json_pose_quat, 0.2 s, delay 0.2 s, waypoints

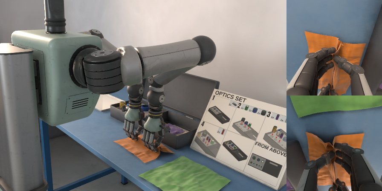R 450 -83 34, 0 0 -100, -100 8 0, 0, tips 0 -7 142, 23 7 145, 0 10 146, -23 7 145. L 464 62 32, -1 -1 -100, 100 -8 0, 0, tips 0 7 143, 23 -5 145, 0 -11 147, -23 -6 145. Base. Camera -415 -899 647, 66 69 -30, 72 -69 2
{"right": {"position": [0.450, -0.083, 0.034], "rotation": [0.001, 0.678, -0.735, 0.000], "gripper": 0.000, "thumb": [0.000, -0.007, 0.142], "index": [0.023, 0.007, 0.145], "middle": [0.000, 0.010, 0.146], "ring": [-0.023, 0.007, 0.145]}, "left": {"position": [0.464, 0.062, 0.032], "rotation": [0.001, 0.734, 0.679, -0.004], "gripper": 0.000, "thumb": [0.000, 0.007, 0.143], "index": [0.023, -0.005, 0.145], "middle": [0.000, -0.011, 0.147], "ring": [-0.023, -0.006, 0.145]}, "base": [0.000, 0.000, 0.000]}

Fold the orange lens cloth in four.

{"right": {"position": [0.451, -0.082, 0.067], "rotation": [0.002, 0.678, -0.735, -0.001], "thumb": [0.000, -0.003, 0.140], "index": [0.023, 0.005, 0.144], "middle": [0.000, 0.005, 0.144], "ring": [-0.023, 0.006, 0.145]}, "left": {"position": [0.465, 0.062, 0.066], "rotation": [0.000, 0.734, 0.679, -0.004], "thumb": [0.000, 0.001, 0.140], "index": [0.023, -0.004, 0.144], "middle": [0.000, -0.004, 0.144], "ring": [-0.023, -0.003, 0.144]}, "base": [0.000, 0.001, 0.000]}
